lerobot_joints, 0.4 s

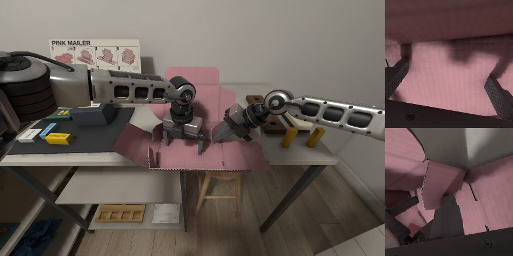R joints 82 48 -92 97 -76 46 -124, 504 -92 828, 20 63 -75, -19 -73 -66, 0. L joints 97 12 -110 77 -79 74 -138, 489 27 795, 0 0 -100, -35 -94 0, 110. Torso joints 298. Base. Head 0 40. Camera 124 0 1181, 77 -1 -64, -1 -100 0
{"right_j1.pos": 82.0, "right_j2.pos": 47.5, "right_j3.pos": -91.6, "right_j4.pos": 97.0, "right_j5.pos": -75.9, "right_j6.pos": 46.1, "right_j7.pos": -123.9, "right_grip.pos": 0, "left_j1.pos": 96.7, "left_j2.pos": 11.6, "left_j3.pos": -109.6, "left_j4.pos": 76.8, "left_j5.pos": -79.1, "left_j6.pos": 73.9, "left_j7.pos": -137.8, "left_grip.pos": 100, "t1.pos": 297.7, "forward.pos": 0.0, "left.pos": 0.0, "turn_left.pos": 0.0, "pan.pos": -0.4, "tilt.pos": 39.8}

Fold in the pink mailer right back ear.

{"right_j1.pos": 88.2, "right_j2.pos": 60.8, "right_j3.pos": -92.3, "right_j4.pos": 113.6, "right_j5.pos": -84.5, "right_j6.pos": 53.1, "right_j7.pos": -123.1, "right_grip.pos": 0, "left_j1.pos": 95.7, "left_j2.pos": 11.3, "left_j3.pos": -110.2, "left_j4.pos": 76.2, "left_j5.pos": -79.5, "left_j6.pos": 73.2, "left_j7.pos": -138.0, "left_grip.pos": 100, "t1.pos": 297.0, "forward.pos": 0.0, "left.pos": 0.0, "turn_left.pos": 0.0, "pan.pos": -0.4, "tilt.pos": 39.8}
